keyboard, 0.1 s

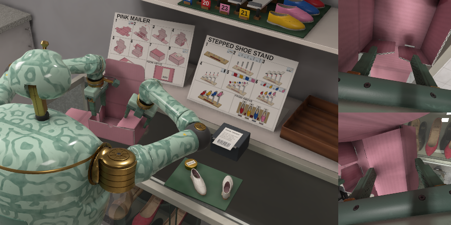R -114 1027 1321, -31 91 28, 89 38 -26, 76. L -273 1015 1385, 1 100 1, -38 1 -93, 66. Base. Camera 1105, 1 60 80, 100 -2 0

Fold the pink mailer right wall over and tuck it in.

R> a1 f7 w2 i1 e1 l6
